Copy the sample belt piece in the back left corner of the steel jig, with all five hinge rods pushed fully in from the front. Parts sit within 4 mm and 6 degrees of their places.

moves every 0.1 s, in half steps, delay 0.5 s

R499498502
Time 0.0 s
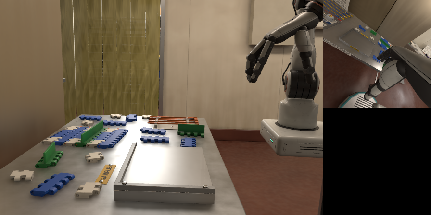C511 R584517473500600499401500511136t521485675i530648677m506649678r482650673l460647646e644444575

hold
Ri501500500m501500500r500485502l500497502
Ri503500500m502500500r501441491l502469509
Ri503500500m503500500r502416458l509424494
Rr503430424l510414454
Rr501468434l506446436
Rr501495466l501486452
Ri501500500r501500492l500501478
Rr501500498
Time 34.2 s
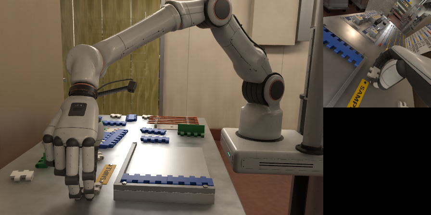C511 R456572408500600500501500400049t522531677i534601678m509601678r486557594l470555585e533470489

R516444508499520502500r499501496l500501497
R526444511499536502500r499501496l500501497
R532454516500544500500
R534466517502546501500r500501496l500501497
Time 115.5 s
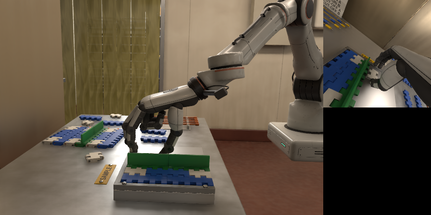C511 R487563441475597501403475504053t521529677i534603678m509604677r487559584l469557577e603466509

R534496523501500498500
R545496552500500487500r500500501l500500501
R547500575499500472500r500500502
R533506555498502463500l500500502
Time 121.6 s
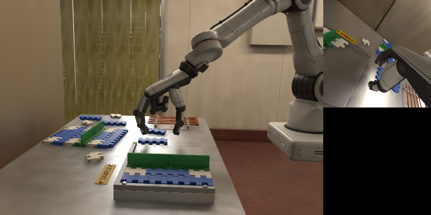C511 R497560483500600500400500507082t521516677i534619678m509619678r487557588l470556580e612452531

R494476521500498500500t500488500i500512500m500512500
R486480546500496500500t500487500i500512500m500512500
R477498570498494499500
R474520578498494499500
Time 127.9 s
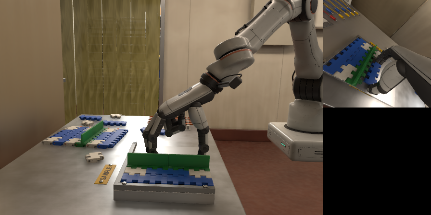C511 R507566441500600500400500504099t521506677i534627678m509627678r486560579l469559572e608461512

R503486497501500520500r500500503l501499506
R491492497502500513500
R473496499r499500503
R468498501r500500503
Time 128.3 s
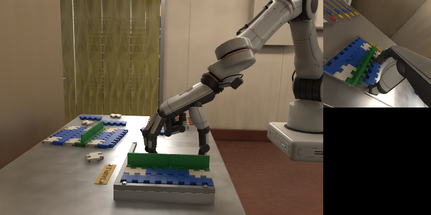C511 R507565441497600500400497504103t521504677i534629678m509629678r486557586l469557577e608461512

R478500503r500500503
R490498503
R497496503
R505496504r500500501
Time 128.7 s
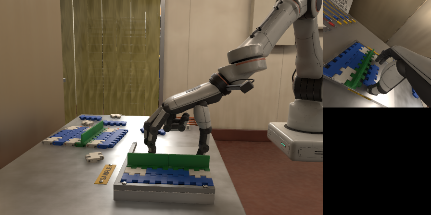C511 R505563440485599501401485504104t521504677i534629678m509629678r486557590l470556584e611459513

R517498506
R534498519498500499500
R552494538498500495500
R562494552499500491500
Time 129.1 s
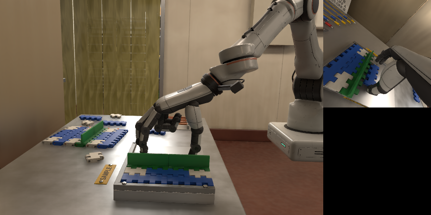C511 R501563440485599501401485504104t521504677i534629678m509629678r486557593l470556584e609461511

R563498555500500489500
R553506542502500484500
R532512518501500479500
R512512496501500479500
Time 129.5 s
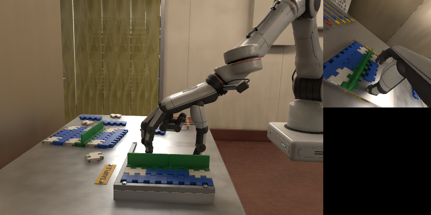C511 R506563443486599500401486504104t521504677i534629678m509629678r486557594l470556584e611459513

R500504481501500485500
R496496477499500491500
R496494477
R496496482499500497500
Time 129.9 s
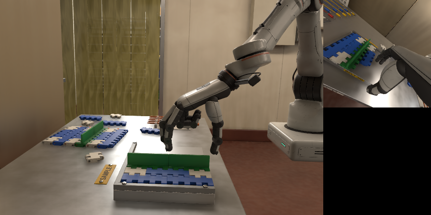C511 R517564452493600499400493504104t521504677i534629678m509629678r486557594l470556584e618452522

R498498489
R498498499
R501498509
R502498513i501502500
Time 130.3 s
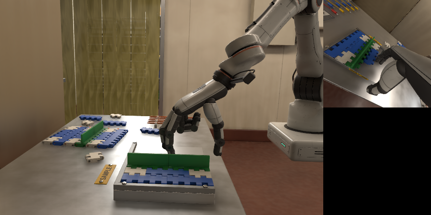C511 R519565449504600499400504504104t521504677i533629678m509629678r486557594l470556584e615454519

hold
hold
hold
R493482519t500505500i500494500m500494500
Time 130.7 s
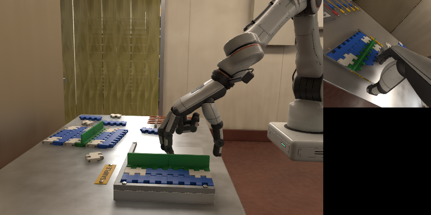C511 R518565446505600499400505504104t521504677i533628678m509629678r486557594l470556584e614456518

R482468543500502500500t500511500i500489500m500489500
R468464571500504500500t500512500i500488500m500488500
R458472593500506500500t500511500i500489500m500490500
R451478606500508500500t500503500i500495500
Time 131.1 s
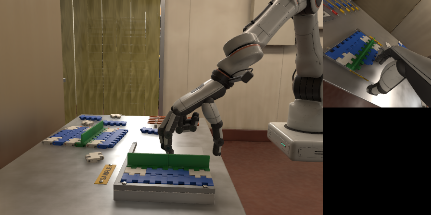C511 R518565448505600499400505504104t521504677i534629678m509629678r486557594l470556584e614455519

R450480609499508502500t500503500i500497500
R450484609501506503500t500499500
R450488609502506501500t500505500i500496500m500497500r500500499l500500499
R450490609502508501500t500501500i500499500m500499500r500500501l500500501
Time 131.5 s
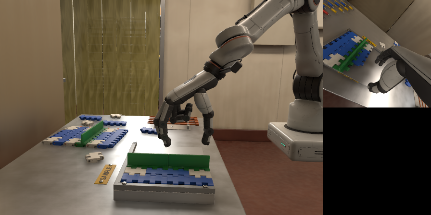C511 R513559459505600499400505506082t521515677i534618678m509618678r486557594l470556584e615453523

R449490611501508503500t500506500i500497500m500497500r500500499l500500499
R449492611501506503500t500499500i500501500m500501500r500500501l501500501
R450494609501508503500t500499500
R447496611503508503500t500498500i500502500
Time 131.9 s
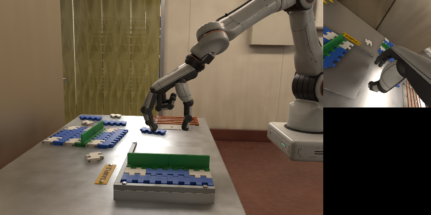C511 R501556483504600498401505511075t521518677i534614678m509614678r486557594l470556584e615450532

R449496611503508503500
R450498609501508503500
R449498611501506504500
R450502609501506503500
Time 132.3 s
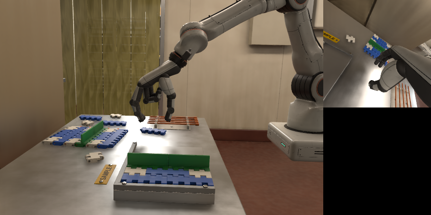C511 R489554507504600498401504516069t521521677i534612678m509612678r486557593l470556584e612451538

R450502609501508503500
R449504611501508503500
R449504611503508503500
R448506609502508505500
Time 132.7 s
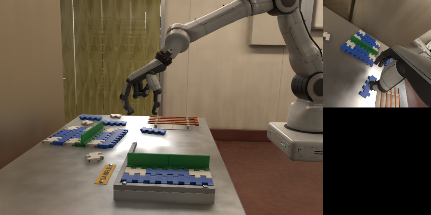C511 R477554531503600498402504522072t521520677i534613678m509613678r486557594l470556585e606453544

R449508607501508504500
R450512609501508503500
R450518608501506503500
R450524603502506505500
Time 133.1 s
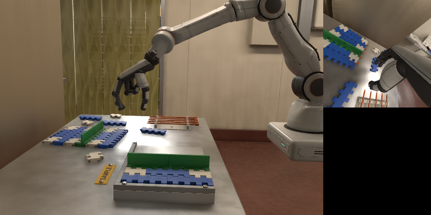C511 R465555556503600499404503527072t521520677i534613678m509613678r486557594l470556585e597458551

R457528591502506505500
R470530566503506503500
R483530536
R493518512
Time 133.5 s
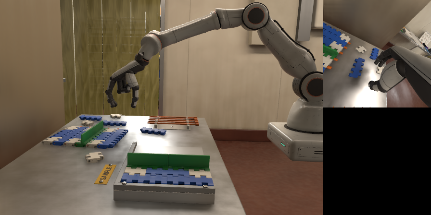C511 R454558580502600499405502532072t521520677i534613678m509613678r486557594l470556585e586466559

hold
R501496496
hold
hold
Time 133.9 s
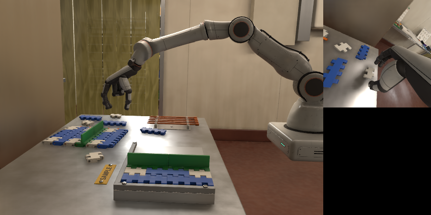C511 R445564598501600499406502535072t521520677i534613678m509613678r486557594l470556585e577478567

hold
R501498498
R501498496
hold
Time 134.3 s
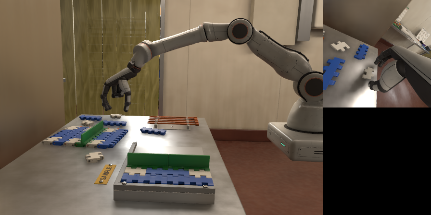C511 R445566599500600500407500536072t521520677i534613678m509613678r486557594l470556585e576480568

hold
R502498501
hold
R502506501
R503520503
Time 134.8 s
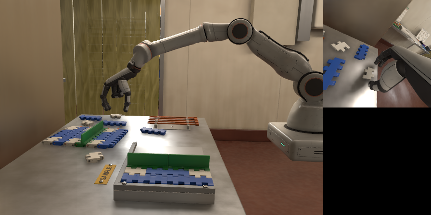C511 R445566598500600500407500536072t521520677i534613678m509613678r486557594l470556585e576480568

R503530503
R501528503
R502516501499500502500
R503508499
hold
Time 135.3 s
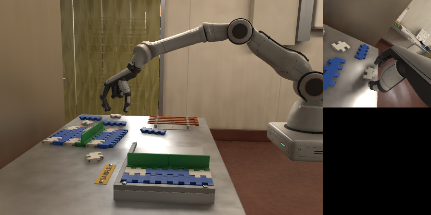C511 R444567598500600500407500536072t521520677i534613678m509613678r486557594l470556585e576480568

R503502499
hold
Rt500506500i500494500m500494500
Rt500512500i500489500m500489500
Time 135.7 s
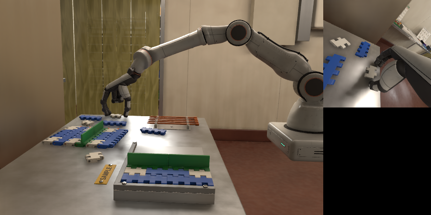C511 R444572599500600500407500536072t521520677i534613678m509613678r486557594l470556585e575481568

Rt500512500i500488500m500488500
Rt500511500i500488500m500488500
Rt500511500i500488500m500488500
R502502501t500511500i500495500m500495500
Rt500499499i500500499m500495500
Rt501506498i499495498m500499499r500500499l500500499
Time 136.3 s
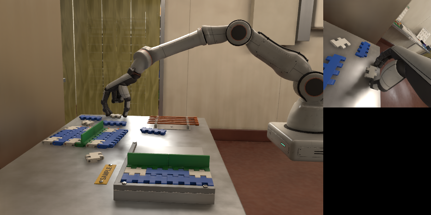C511 R444572599500600500407500536057t521526677i534605678m509605678r486557594l470556585e575481568

Rt502511497i499491498m499497498r500500496l500500496
Rt502517497i498489498m499496498l501500496
R507490492r500500496l501501496
R514468479r500500496l501501496
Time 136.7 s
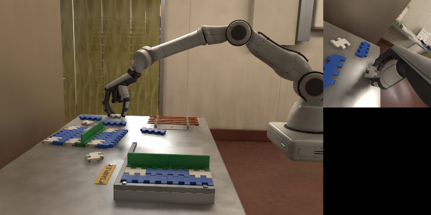C511 R444572599500600499407500536042t521532678i534598679m509593678r486557594l470556585e575481568

R525450454t503513497i499488497r500500496
R541446423r500501496l500501497
R551456399r499501496l500501497
R557464391501498498500
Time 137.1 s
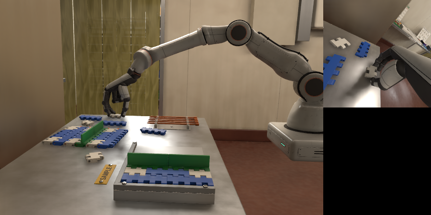C511 R445572599500600499407500536038t520534676i534599678m508589676r486557590l470556581e575481568

R560472388r499501496l500501497
R560478386
R558482387499498497500i498487498l500501497
R558484387r500502498
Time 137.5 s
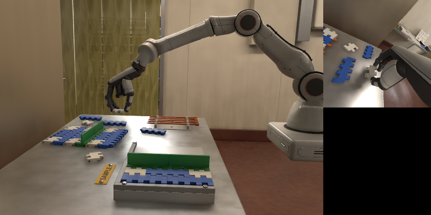C511 R451563586499600500407499536037t520535676i535599678m508588676r486557585l470557577e581472563

R560486388
R560488388499498496500
R560490388r500502499
R559490385499498497500
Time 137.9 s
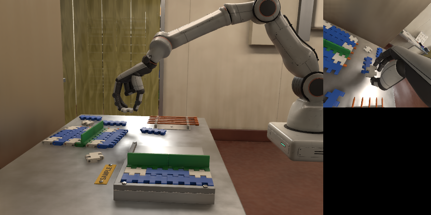C511 R464557561498600500406498535037t520535676i535599678m508588676r486558581l469559574e594460553

R559492385
R560496388499498497500
R560496388
R560496388499498497500
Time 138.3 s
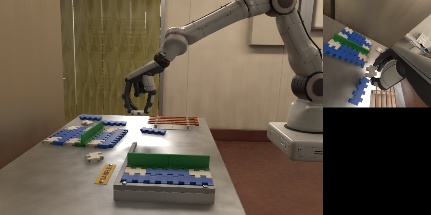C511 R476555536499600500406499534037t520535676i535599679m508588676r486560580l469559572e604453545

R560498388
R560502388499498497500
R558502387
R558502387499498497500t504512498i497486497
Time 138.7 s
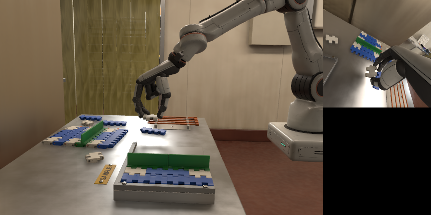C511 R487554514499600500406499533037t520535676i535599679m508588676r486561579l469559572e612450539

R560504388
R560506388498498499500
R557512389
R555516394499498497500
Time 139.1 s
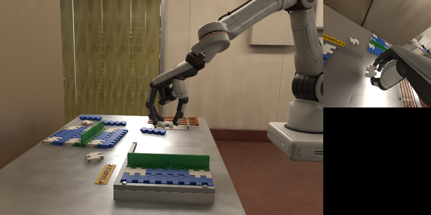C511 R502554486499600500405499532037t520535676i535599679m508588676r486561579l469559572e616450532

R546520414
R532522441498498499500
R518518468
hold
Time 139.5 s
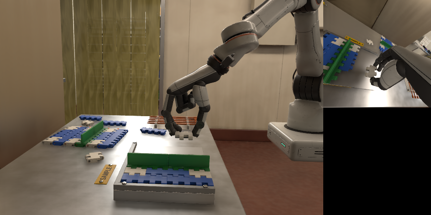C511 R515555461499600500405499532038t522534676i534599679m508588676r486561579l469559572e617452523

hold
hold
hold
hold
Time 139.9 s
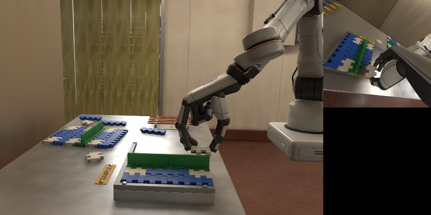C511 R523560444499600501405499531038t522534676i534599679m508588676r486561579l469559572e617456514

hold
R501498504t501513498
hold
hold
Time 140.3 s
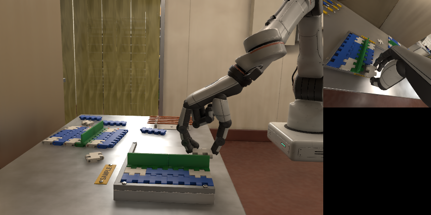C511 R524561443500600500405500530038t522534676i534599679m508588676r486561579l469559572e616457513

hold
R504510501
R504522499
R504524499
R502518501
R502510501
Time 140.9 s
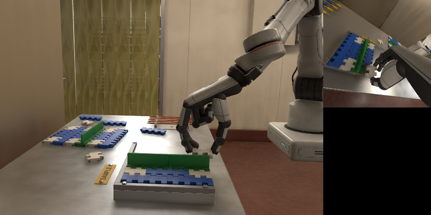C511 R524561443500600500405500530038t521534677i534599679m508588676r486561579l469559572e616457513

hold
hold
hold
R501498503t501507499i499493499
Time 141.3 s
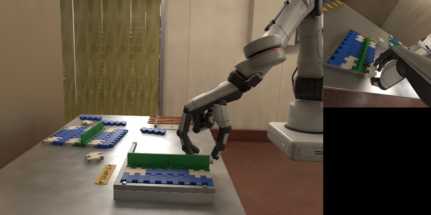C511 R524565443500600500405500531038t521534677i534599679m508588676r486561579l469559572e616458512

Rt501500500i500499500
Rt500499500i500501500m500501500
Rt500498500i500502500m500502500
Rt500498500i500502500m500503500
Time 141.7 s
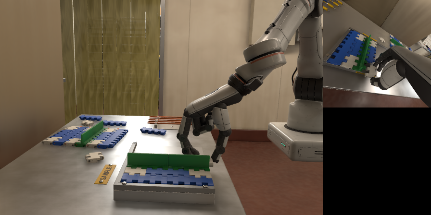C511 R524566443500600500405500530038t521534677i534599679m508588676r486561579l469559572e615458512

Rt500498500i500503500m500504500
Rt500494500i500505499m500512501r500498505l501498505
Rt501497500i500504499m500512502l500498505
Ri500501499r500497509l501498508
Rt501501500m501504501r500499506l501499506
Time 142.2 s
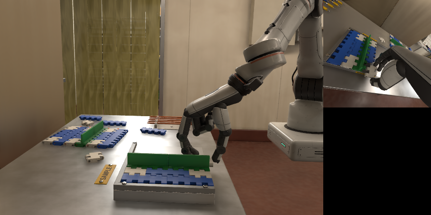C511 R524566443500600500405500530042t520532677i534601679m508589676r486561579l469559572e615458512

R504494501504500508500r500500505l500500504
R508486501507500522500r500500503l500500502
R510484497509496529500r500500503l500500502
R508490495507490522500
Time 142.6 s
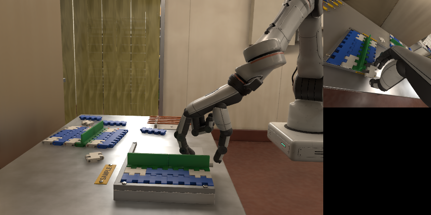C511 R524566443500600500405500530054t521528677i534605678m508601677r486559584l469557576e615458512

R506496494503484514500r500499502l501500502
R504496495502484513500r500499502l501499501
R503494492502480511500l501499501
R500496489502470507500
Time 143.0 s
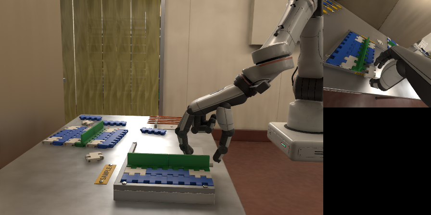C511 R524565443490599503405489530054t521529677i534605678m509604678r486558591l469556582e617457511

R492498493499472502500
R482498498
R479498499
R485498501499500502500
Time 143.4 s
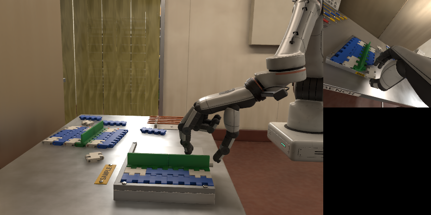C511 R524564441477597504405477518054t521529677i534605678m509604678r486557593l470556584e620456512

R493498502
hold
R510498508
R526498516
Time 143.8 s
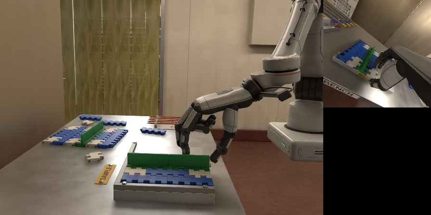C511 R521563439475597501403475504054t521529677i534605678m509604678r486557594l470555585e621454514

R535496526499500496500
R531494539500500489500
R525496547499500485500
R525500549500500483500
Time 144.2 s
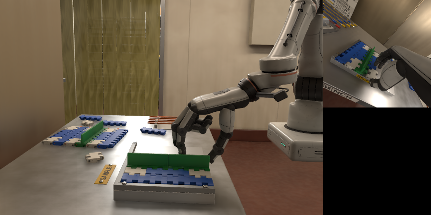C511 R520563440474597501403474504054t521529677i534605678m509604678r486557594l470555585e620455514

R522506538500500477500
R515512516499502468500
R506510496498502470500
R499502480500500483500
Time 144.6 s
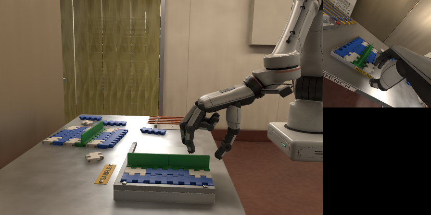C511 R527563446479598501402479504054t521529677i534605678m509604678r486557594l470555585e623452519

R496498477501500492500
R496496477499500496500
R493498483499500497500
R496498488
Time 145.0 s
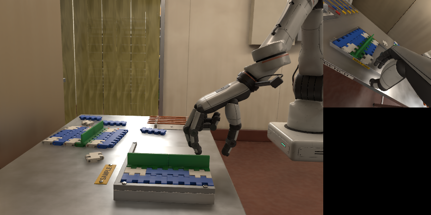C511 R532565452498600500400498505054t521529677i534605678m509604678r486557594l470555585e624450524

R498498499
R501498509
R502498511
hold
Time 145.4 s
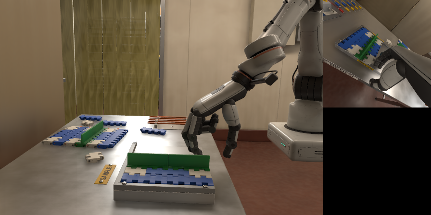C511 R531565446505600500400505505054t521529677i534605678m509604678r486557594l470555585e621452521

hold
R501498503
hold
R497488509t500495500i500505500m500506500
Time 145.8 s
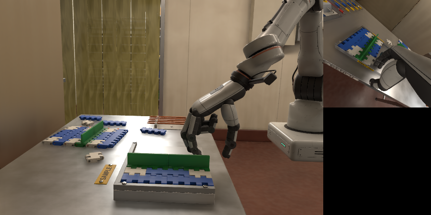C511 R531565447505600500400505505054t521529677i534604678m509604678r486557594l470555585e620452520

R491472524500502500500t500489500i500511500m500511500
R480464548500504500500t500484500i500515500m500516500
R466466577500506500500t500483500i500517500m500517500
R455472594500508500500t500483500i500517500m500517500
R454480604499510502500t500486500i500514500m500514500
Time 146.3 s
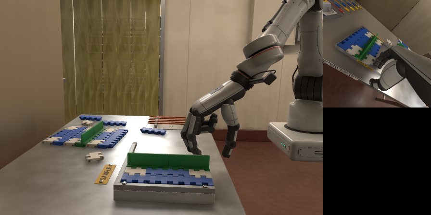C511 R531565447505600500400505504054t521528677i534604678m509604678r486557594l470555585e621452521

R452488608501512503500
R453492606501510503500
R450496608501510503500
R450498608503510503500
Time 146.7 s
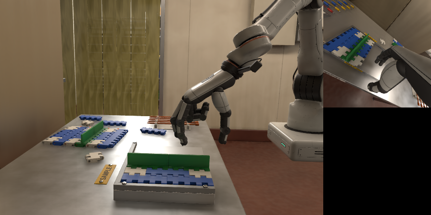C511 R524558460505600499400505508092t521510677i534623678m509623678r486557594l470555585e622449527

R451502606503510503500
R453504606501512503500
R452508608501512503500
R454510604503510503500
